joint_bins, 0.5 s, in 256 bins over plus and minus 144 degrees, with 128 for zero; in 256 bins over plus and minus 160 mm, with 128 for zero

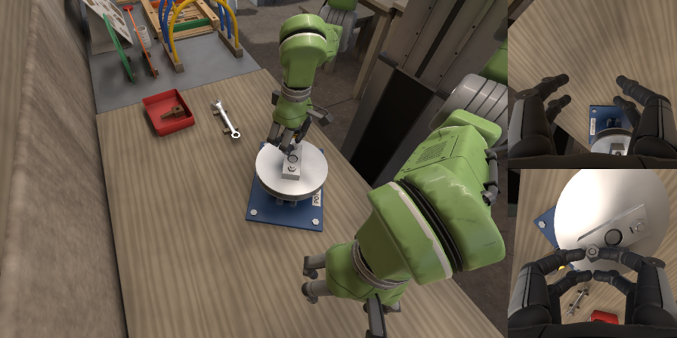R joints -34 -12 22 104 117 152 127, 348 -12 941, 0 1 -100, 92 40 0, 16, tips 18 -16 131, 18 16 131, -18 8 130, -18 -8 130. L joints 17 -9 51 70 123 144 -112, 473 317 976, 0 0 -100, 78 -62 0, 69, tips 18 42 146, 18 -43 147, -18 -43 146, -18 43 146. Torso joints 835. Base. Camera 635 324 1416, -29 -52 -80, -87 49 0

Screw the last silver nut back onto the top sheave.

127 125 138 119 130 125 78 53 128 124 128 128 131 128 128 137 128 128 119 128 128 128 128 128 128 128 128 141 128 128 128 128 128 128 128 128 128 128 128 128 128 128 128 128
